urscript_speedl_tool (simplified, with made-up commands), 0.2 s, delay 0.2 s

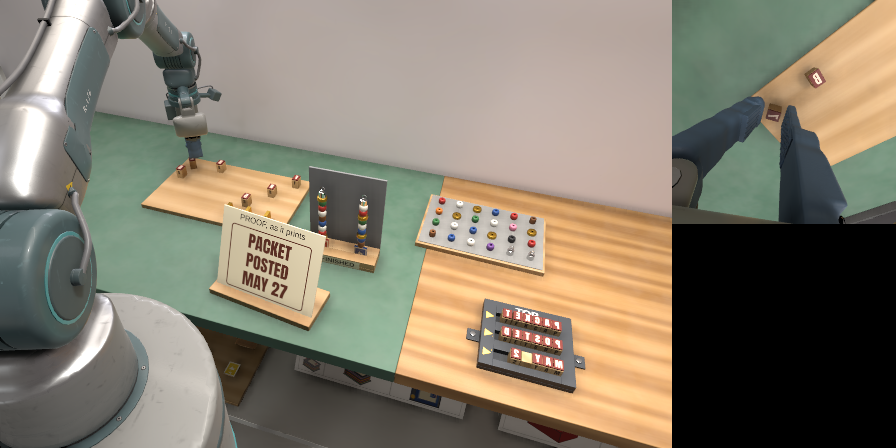R -334 624 998, 0 100 0, 33 0 -94, 26. Base. Camera 686, 1 65 76, 100 -2 0

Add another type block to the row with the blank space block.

speedl(in_tool([0.001, -0.006, 0.047, 0.00, 0.00, 0.00]), a=5)
rq_move(181)
set_base([0.000, 0.000, 0.00])
